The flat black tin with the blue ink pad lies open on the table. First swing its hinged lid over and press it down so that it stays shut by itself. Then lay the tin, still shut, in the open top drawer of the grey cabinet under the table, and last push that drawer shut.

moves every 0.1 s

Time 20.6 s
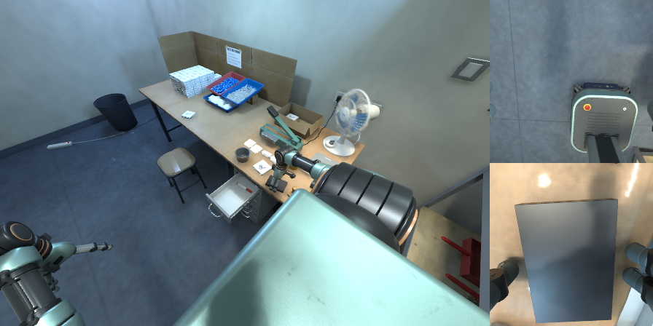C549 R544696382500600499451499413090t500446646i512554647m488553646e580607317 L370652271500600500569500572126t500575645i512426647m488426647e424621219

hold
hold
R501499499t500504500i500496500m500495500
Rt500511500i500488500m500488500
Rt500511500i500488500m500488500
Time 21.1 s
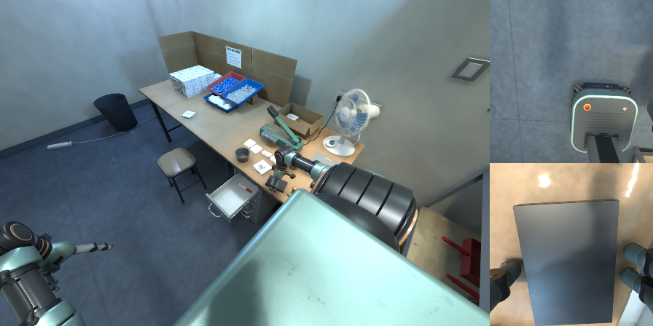C549 R544697382500600500451500413082t500450646i512549647m488548646e579607317 L370652271500600500569500572126t500575645i512426647m488426647e424621219

Rt500509500i500488500m500489500
Rt500505500i500495500m500495500
Rt500494500i500499500m500499500
Rt500499500i500497500m500496500
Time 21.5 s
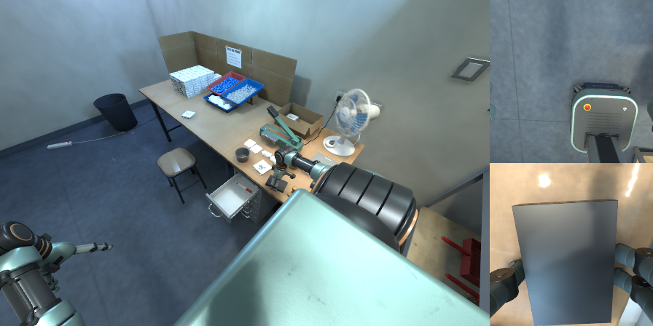C549 R544697382500600500451500413071t500453646i512541647m488541647e579607317 L370652271500600500569500572126t500575645i512426647m488426647e424621219

Rt500506500i500493500m500492500
Rt500514499i500488499m500487499
hold
Rt500514498i500488498m500487498
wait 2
R500487499t500514499
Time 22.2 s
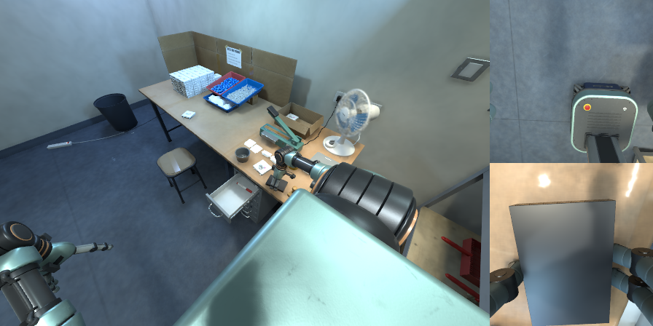C549 R544697382500600500451500413067t500454645i512538646m488538646e579607317 L370652271500600500569500572126t500575645i512426647m488426647e424621219

R499475499
R496468498500503500500
R491469496499506500500
R483479493499512500500
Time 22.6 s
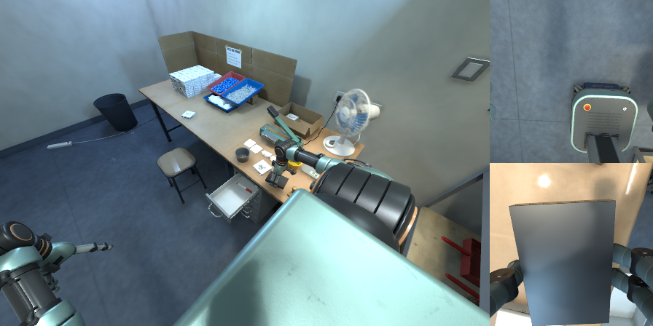C549 R543686382500600500447500415067t500454645i512538646m488538646e585600320 L370652271500600500569500572126t500575645i512426647m488426647e424621219

R476491491500516501500
R472498490500519501500
R472499490500519500500
R471499489500519500500
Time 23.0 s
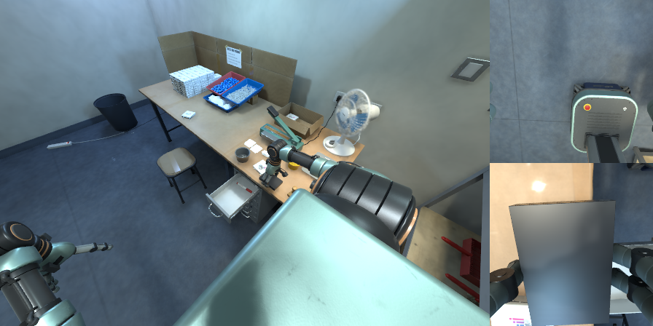C549 R532684378499600499428499430067t500454645i512538646m488538646e581605318 L370652271500600500569500572126t500575645i512426647m488426647e424621219

R471498489500519500500
R471498489500519500500
R472499490500519500500
R471499490500519500500
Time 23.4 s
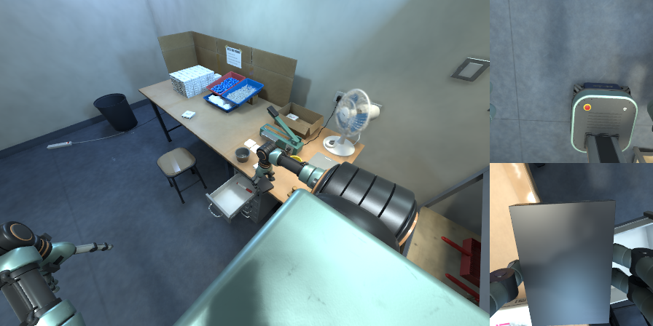C549 R521684374499600499412499452067t500454645i512538646m488538646e573613315 L370652271500600500569500572126t500575645i512426647m488426647e424621219

R472498490500519500500
R472498489500519500500
R472499490500519500500
R472500492500519500500
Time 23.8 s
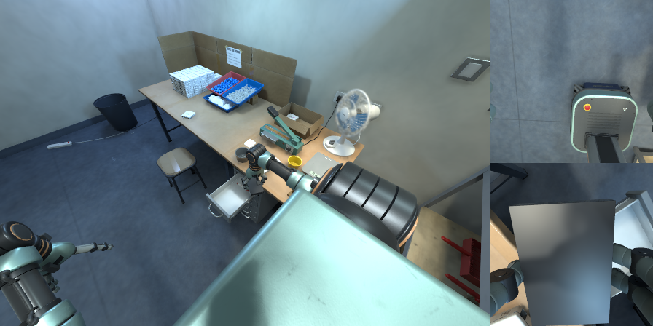C549 R509684370499600499402499478067t500454645i512538646m488538646e564619312 L370652271500600500569500572126t500575645i512426647m488426647e424621219

R473500495500519500500
R474501498500519500500
R474503501501519500500
R475505506501519500500
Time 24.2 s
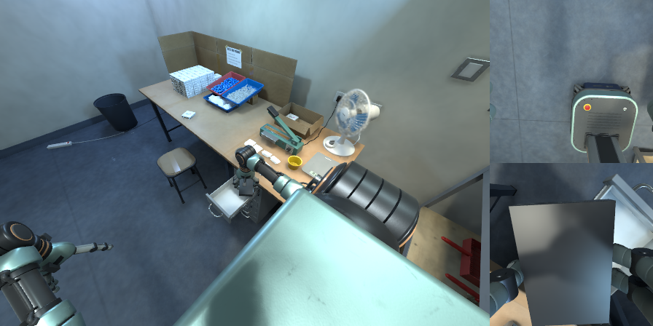C549 R499685369499600499400499502067t500454645i512538646m488538646e552624311 L370652271500600500569500572126t500575645i512426647m488426647e424621219

R475506509500519500500
R475506512500519501500
R475506513500519501500
R477507514501519500500
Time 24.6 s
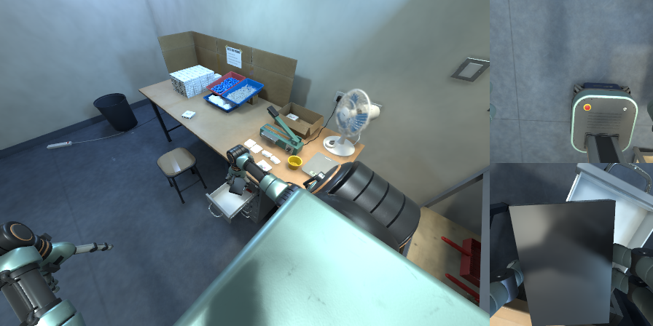C549 R488689374499600500405499532067t500454645i512538646m488538646e539624313 L370652271500600500569500572126t500575645i512426647m488426647e425621219

R477507514501519500500
R476507514501519500500
R476506514500519500500
R476506514500519500500
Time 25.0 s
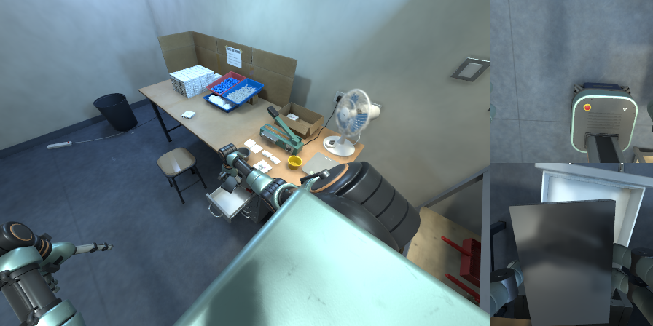C549 R479692380499600500416499554067t500454645i512538646m488538646e526620317 L370652271500600500569500572126t500575645i512426647m488426647e425621219

R478506513500517500500
R486503508501511500500
R495500502
hold
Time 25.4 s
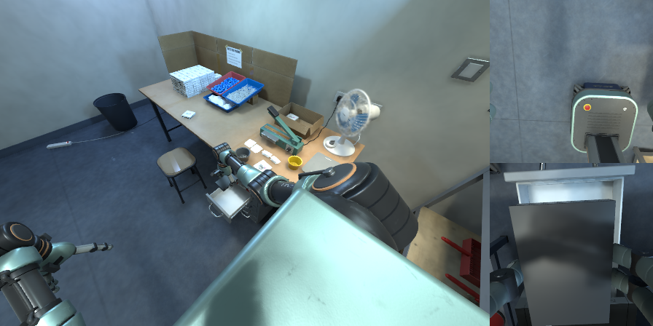C549 R472694384500600500428499569067t500454645i512538646m488538646e517615321 L371653271500600500569500572126t500575645i512426647m488426647e425621219

hold
hold
hold
R500500499 L500500499
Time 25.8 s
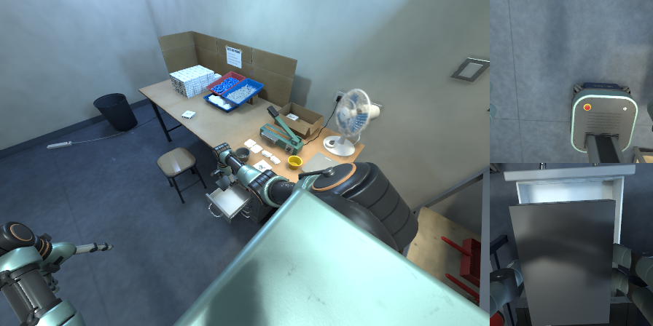C549 R472694384499600501428499569067t500454645i512538646m488538646e517615321 L370652271500600500569500572126t500575645i512426647m488426647e425621219

R500503499e498503502 L500504499e499504501
R500508499e498509501 L501509499e499510501
R501514499e499515501 L501515499e499516501
R501519499e498518501 L501519499e499519501
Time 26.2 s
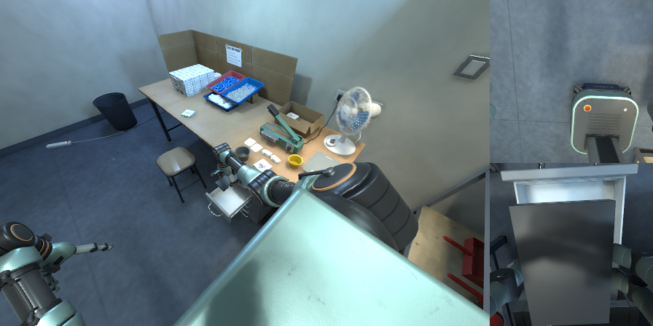C549 R472694384499600501428499569067t500454645i512538646m488538646e517615321 L370653271500600500569500572126t500575645i512426647m488426647e425621219

R501524499e497519502 L500524499e500521500
R500525499e496518502 L500526499e500521500
R500523499e496519502 L500525499e500521500
R500520499e498520501 L501521499e499521501
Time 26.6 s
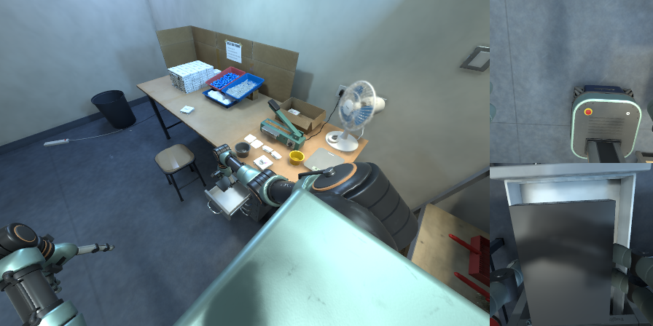C549 R472696384499600501428499569067t500454645i512538646m488538646e517615321 L370654271500600500569500572126t500575645i512426647m488426647e425621219

R501519499e499521501 L501520499e499522501
R501520499e499521501 L501521499e499522501
R501519499e499520501 L500520499e499521501
R500520499e498520501 L500520499e499521501
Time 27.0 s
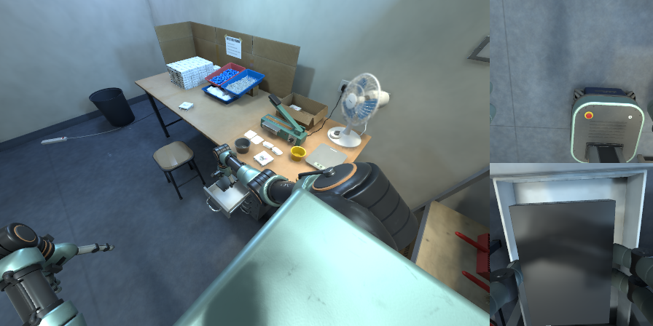C549 R472696384499600501428499569067t500454645i512538646m488538646e517615321 L370654271500600500569500572126t500575645i512426647m488426647e425621219

R500521499e498520501 L500521499e499521501
R501521498e498521501 L501521499e499522501
R501519499e499520501 L501520499e499521501
R501519499e499521501 L501520499e499521501
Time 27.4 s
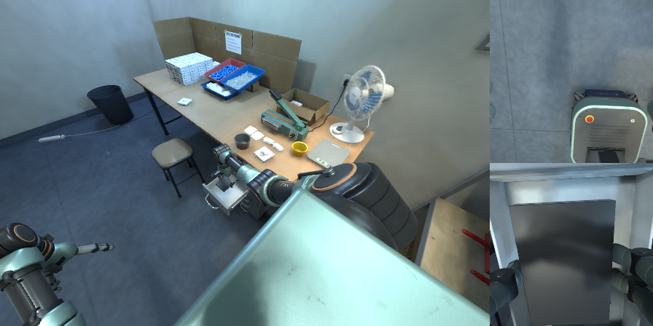C549 R472696384499600501428499569067t500454645i512538646m488538646e517615321 L370654271500600500569500572126t500575645i512426647m488426647e425621219

R500519499e498520501 L500520499e499521501
R500520499e498520501 L500520499e499521501
R501522499e498520501 L500522499e499521501
R500519499e499520501 L500520499e499521501
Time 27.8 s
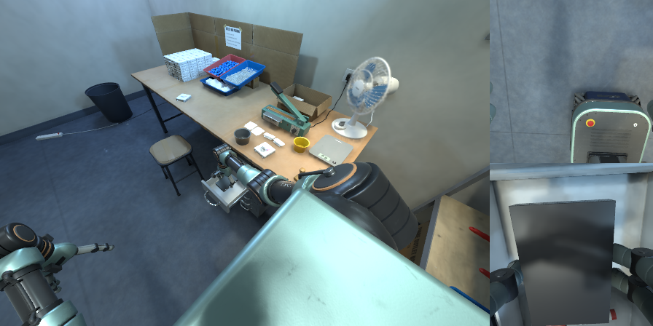C549 R472696384499600501428499569067t500454645i512538646m488538646e516615321 L370654271500600500569500572126t500575645i512426647m488426647e425621219

R501520499e499521501 L501521499e499522501
R500520499e499521501 L501520499e499522501
R501521499e498521501 L501522499e499522501
R500518499e499521501 L500519499e499521501
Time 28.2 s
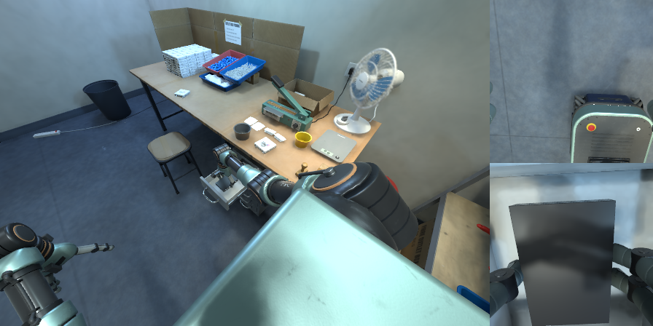C549 R472696384499600501428499569067t500454645i512538646m488538646e516615321 L370654271500600500569500572126t500575645i512426647m488426647e425621219

R501514499e501522500 L500516499e498520502
R501509499e501516500 L500509499e498514502
Re499507501 Le499506502
L500500500
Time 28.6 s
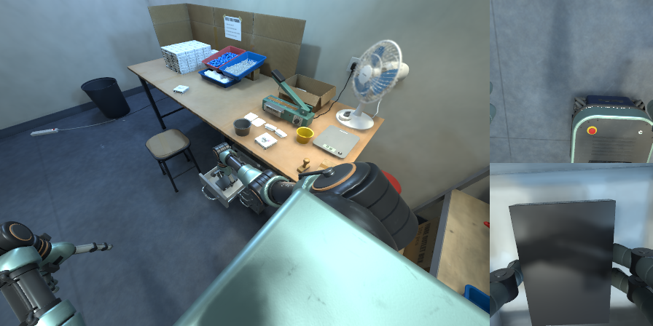C549 R472694384499600501428499569067t500454645i512538646m488538646e517615321 L370652271500600500569500572126t500575645i512426647m488426647e425621219

hold
hold
L501500499
R500500499
R500508499
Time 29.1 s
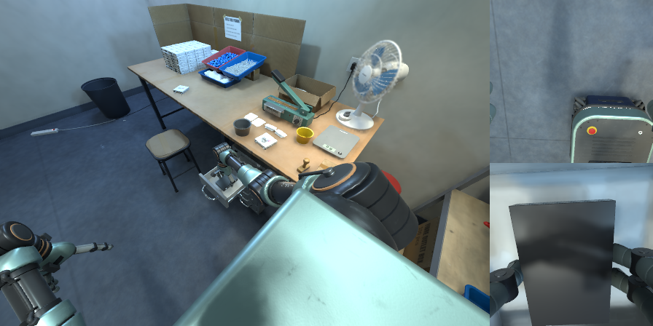C549 R472694384499600501428499569067t500454645i512538646m488538646e517615321 L370652271500600500569500572126t500575645i512426647m488426647e425621219

R500516499500501500500
R501517499
R501512499
R500505499
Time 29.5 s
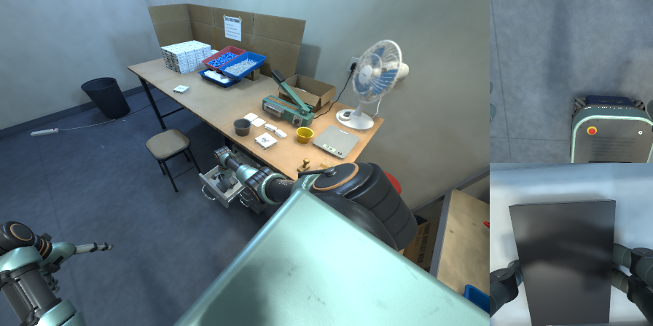C549 R472701384500600501428499570067t500454645i512538646m488538646e514613323 L370652271500600500569500572126t500575645i512426647m488426647e425621219

R500501499
hold
hold
R501500498t500508500i500494500m500494500
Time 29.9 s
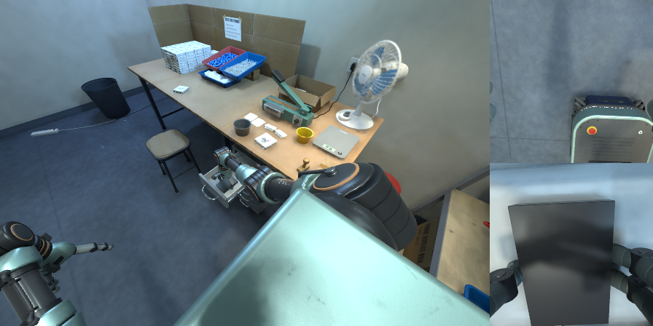C549 R472701385499600501428499570066t500454645i512537646m488537646e514613323 L370653272500600500569500572126t500575645i512426647m488426647e424621220

R501498499t500501500i500499500m500499500
Rt500499500i500501500m500501500
Rt500498500i500503500m500503500
Rt500497500i500504500m500504500
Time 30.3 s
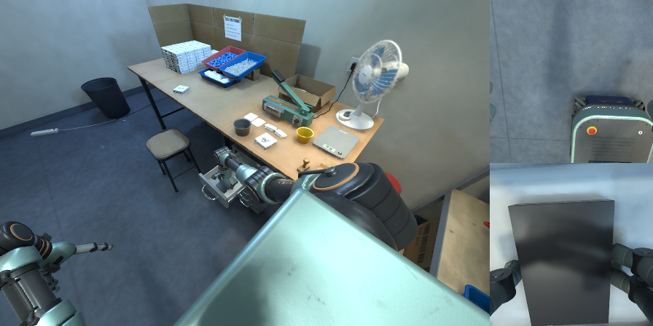C549 R472700385499600501428499570070t500452645i512539646m488539646e514613323 L370652271500600500569500572126t500575645i512426647m488426647e425621219

Rt500493500i500511500m500510500
Rt500493500i500511500m500511500
Rt500497500
Rt500501500
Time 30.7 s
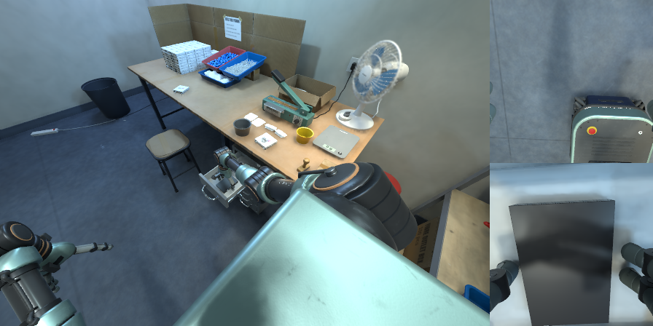C549 R472700385499600501428499570088t500446645i512551646m488551647e514613323 L370652271500600500569500572126t500575645i512426647m488426647e425621219

hold
hold
R500497498t500499500i500502500m500502500
R502491497t500499500
R503482496
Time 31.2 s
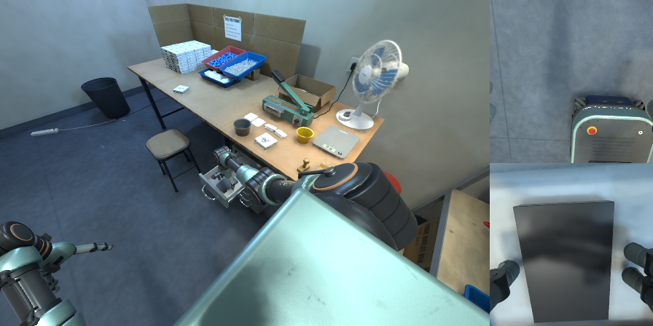C549 R472698384499600501428499570089t500446645i512552646m488552647e515614322 L370653271500600500569500572126t500575645i512426647m488426647e425621219

R503467497
R501454498
R497450496
R491454490500499500500
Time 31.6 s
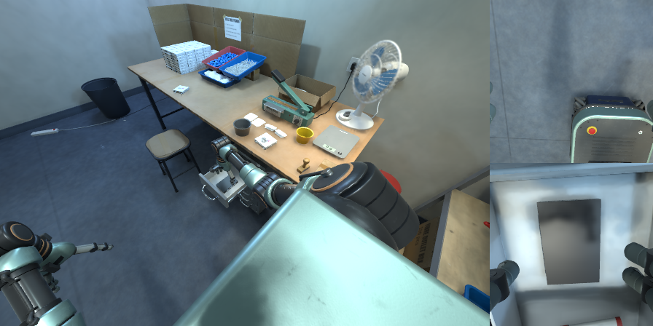C549 R471681383499600501428499570089t500446645i512553646m488552647e521617320 L370652271500600500569500572126t500575645i512426647m488426647e424621219

R479470480500497499500
R469487470501495498500
R462498463501495497500
R464501464501495498500
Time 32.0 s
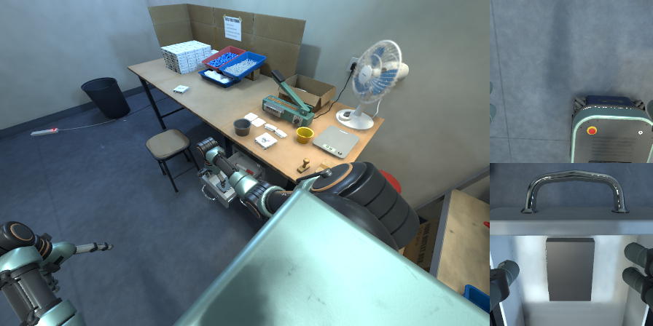C549 R461676373501600502425500566089t500446645i512553646m488552647e514620313 L370652271500600500569500572126t500575645i512426647m488426647e425621219

R467507467501495498500
R471514471501496498500
R482524482
R493529493500499500500
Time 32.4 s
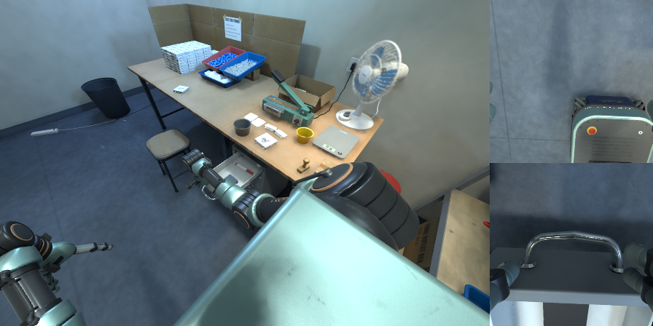C549 R450682362504600503421501562089t500446645i512553646m488552647e505620305 L370652272500600500569500572126t500575645i512426647m488426647e425621220

R500521499
hold
hold
hold
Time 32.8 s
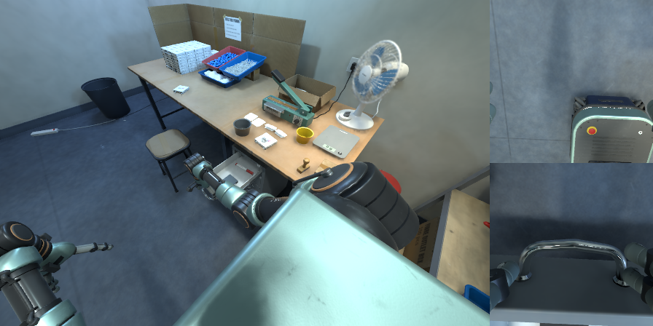C549 R449687361504600503421501561089t500446645i512553646m488552647e505620305 L370652271500600500569500572126t500575645i512426647m488426647e425621219

hold
hold
R501500501
hold
R501499500
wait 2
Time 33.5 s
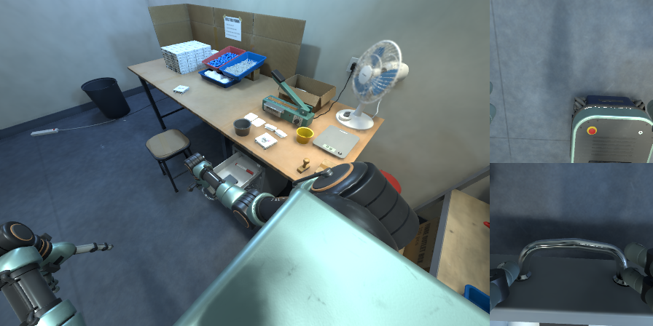C549 R449688362504600503421501561089t500446645i512553646m488552647e505620305 L370653271500600500569500572126t500575645i512426647m488426647e425621219

R507499506
R514498512501500500500
R521498519502500499500
R524499523502500498500
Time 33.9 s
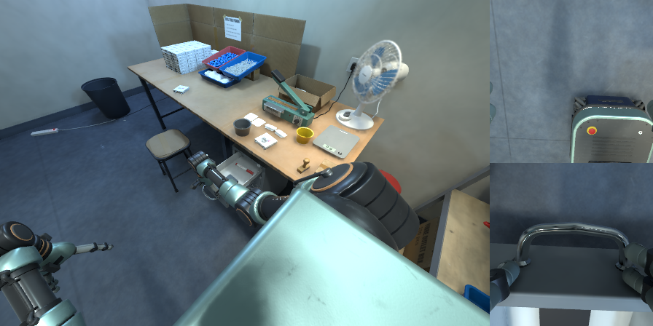C549 R453687365504600504421500561089t500446645i512553646m488553647e508620307 L370653271500600500569500572126t500575645i512426647m488426647e425621219

R529500528503499497500
R529499529503499497500
R531500531506500494500
R533500533510500491500
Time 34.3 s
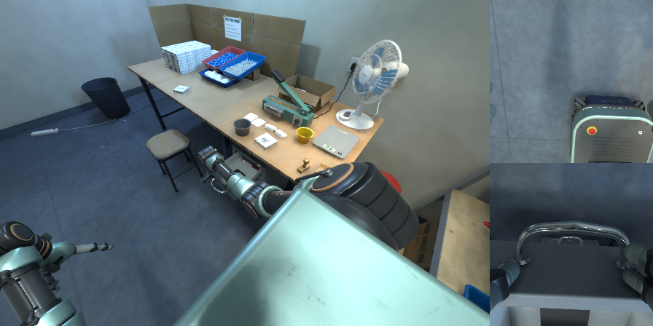C549 R464688377509599509421502561089t500446645i512553646m488553647e512619313 L370652272500600500569500572126t500575645i512426647m488426647e425621219

R535500534513499488500
R535500534513499487500
R535500534513500487500t500499500
R535500534513500487500
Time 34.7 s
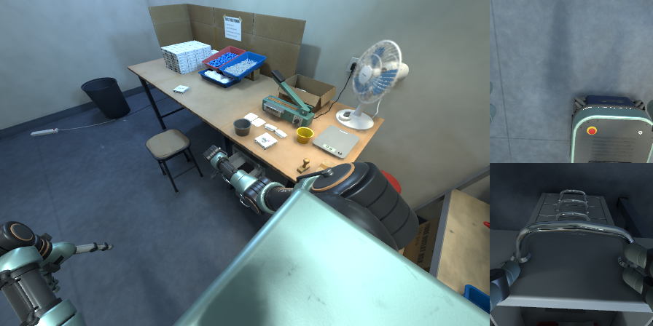C549 R478688391525593526422504562089t500446645i512553646m488553647e514618316 L371653271500600500569500572126t500575645i512426647m488426647e425621219

R533500532512499488500
R531500531511499490500
R530500529509499491500
R528500527507500493500
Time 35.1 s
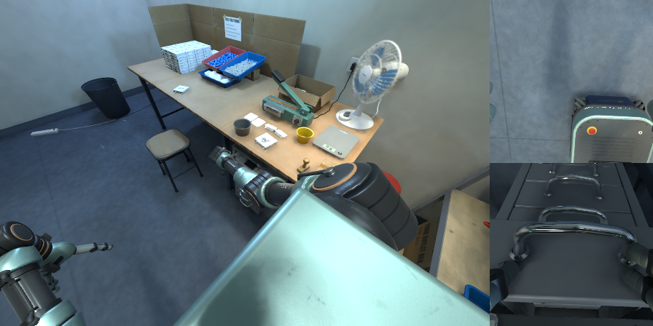C549 R491688405538584540422506562091t500445645i512554646m488553647e514615321 L370652271500600500569500572126t500575645i512426647m488426647e425621219

R523500521505500495500
R517500515503500497500
R513500511i500498501
R511499509501500499500
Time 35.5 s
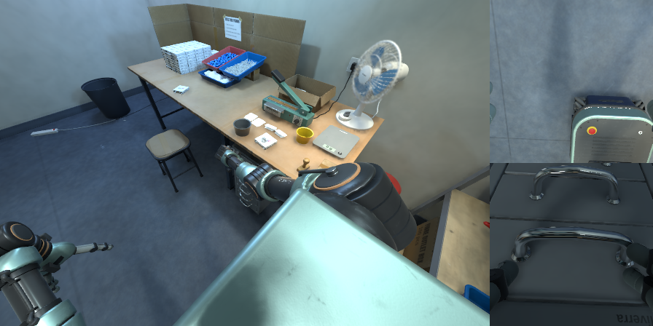C549 R499689413542579544423507563091t500445645i512554646m488553647e514611325 L370652271500600500569500572126t500575645i512426647m488426647e425621219

R507498506
hold
Rt500501500i500497500
R503499500500499499500
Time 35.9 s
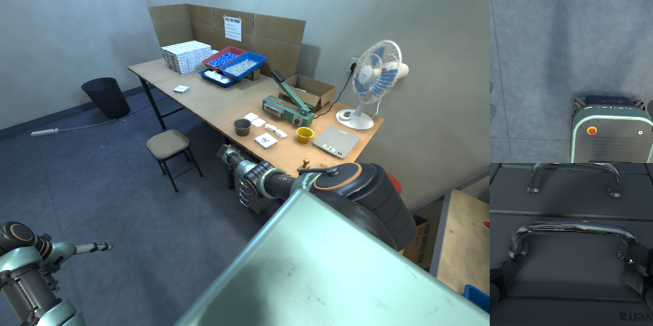C549 R500688414542579544423506563091t500445645i512554647m488553647e514610326 L370653271500600500569500572126t500575645i512426647m488426647e425621219

hold
hold
hold
Ri500496501
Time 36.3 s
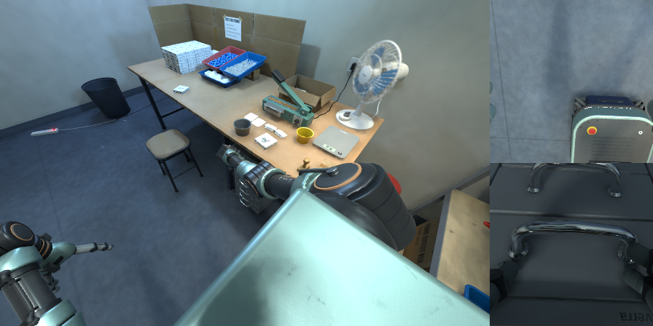C549 R500688414543579544423506563091t500445645i512554646m488553647e514610326 L371653272500600500569500572126t500575645i512426647m488426647e425621219

R500498498499499500500t500502501
R491494488498499501500
R481489478496499503500
R474486472495499505500t500500499i500499500
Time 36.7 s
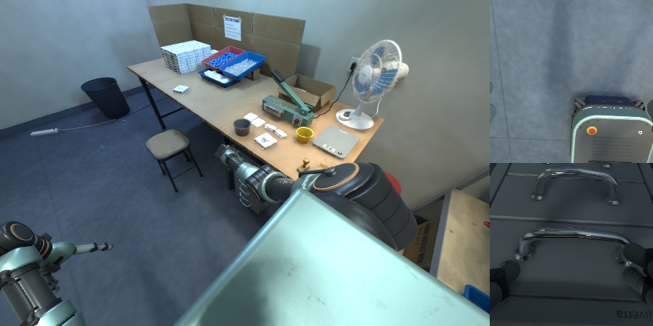C549 R496687410541581542422506562088t500447646i512551647m488553647e515613322 L370652271500600500569500572126t500575645i512426647m488426647e424621219

R473484472495500505500t500499499i500501499
R473486472495500504500i500502499 L500499499
R476488475496500504500t500499500
R485492483
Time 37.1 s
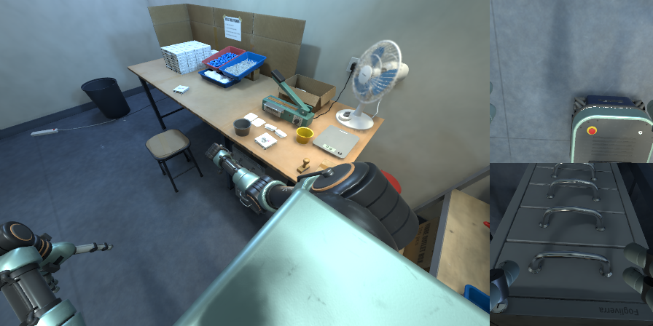C549 R485682399535586537421505562089t500446645i512552646m488553647e515618316 L370652271500600500569500572126t500575645i512426647m488426647e425621219

hold
hold
hold
hold
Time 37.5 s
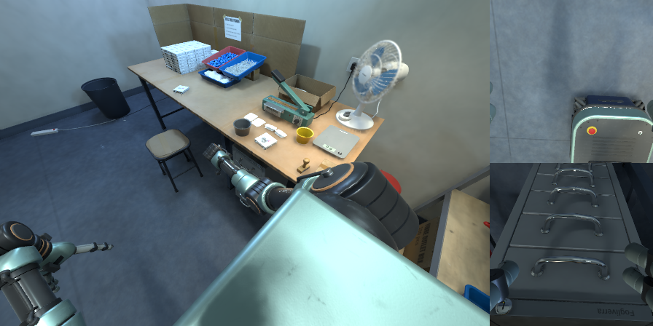C549 R484681397535586537422505562090t500446645i512553646m488553647e515618315 L370652271500600500569500572126t500575645i512426647m488426647e425621219

hold
hold
hold
hold
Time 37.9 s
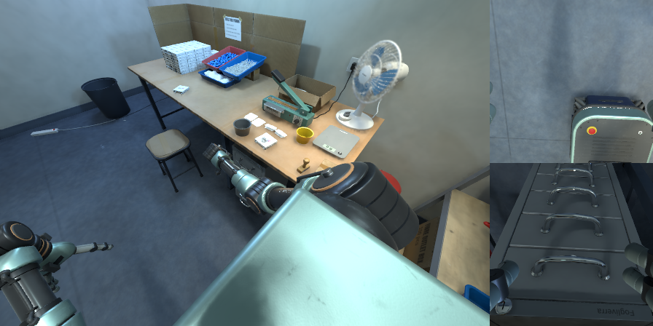C549 R484681397535586537422505562090t500446645i512553646m488553647e515618316 L370652272500600500569500572126t500575645i512426647m488426647e425621219

L500499499
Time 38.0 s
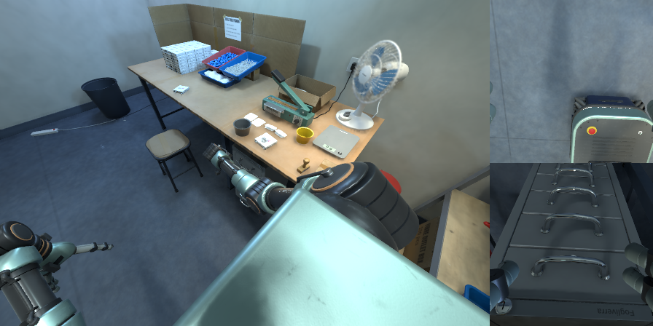C549 R484681397535586537422505562090t500446645i512553646m488553647e515618316 L370652271500600500569500572126t500575645i512426647m488426647e425621219

done
